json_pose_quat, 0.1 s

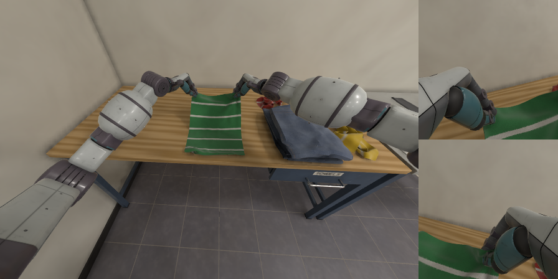R 964 -77 962, 34 48 -81, 91 3 40, 0, tips 19 48 153, 30 64 155, 6 60 154. L 958 155 958, 36 -46 -81, -92 -2 -39, 0, tips 22 -50 154, 32 -60 154, 6 -60 155. Base. Head 5 45. Camera 236 7 1325, 70 6 -71, 9 -100 0
{"right": {"position": [0.964, -0.077, 0.962], "rotation": [0.030, -0.624, -0.718, -0.307], "gripper": 0.000, "thumb": [0.019, 0.048, 0.153], "index": [0.030, 0.064, 0.155], "middle": [0.006, 0.060, 0.154]}, "left": {"position": [0.958, 0.155, 0.958], "rotation": [0.025, 0.645, -0.700, 0.305], "gripper": 0.000, "thumb": [0.022, -0.050, 0.154], "index": [0.032, -0.060, 0.154], "middle": [0.006, -0.060, 0.155]}, "base": [0.000, 0.000, 0.000], "head": [0.087, 0.785]}

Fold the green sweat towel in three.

{"right": {"position": [0.991, -0.076, 0.940], "rotation": [0.017, -0.629, -0.715, -0.306], "thumb": [0.025, 0.077, 0.141], "index": [0.028, 0.043, 0.145], "middle": [0.007, 0.052, 0.150]}, "left": {"position": [0.984, 0.155, 0.936], "rotation": [0.012, 0.645, -0.701, 0.303], "thumb": [0.025, -0.082, 0.140], "index": [0.028, -0.041, 0.145], "middle": [0.006, -0.051, 0.149]}}
